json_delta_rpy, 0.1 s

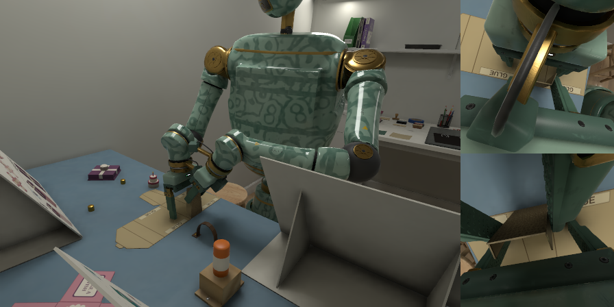R 403 -137 14, 1 13 -99, 100 -2 0, 99. L 401 -103 66, -1 -57 -82, -100 2 -1, 48. Base. Camera 954 333 454, -81 -47 -34, -52 85 4

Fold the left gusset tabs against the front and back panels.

{"right": {"position": {"x": 0.0, "y": -0.7, "z": -0.1}, "rotation": {"roll": 3.2, "pitch": 0.0, "yaw": 0.0}, "grip": 0.91}, "left": {"grip": 0.35}}
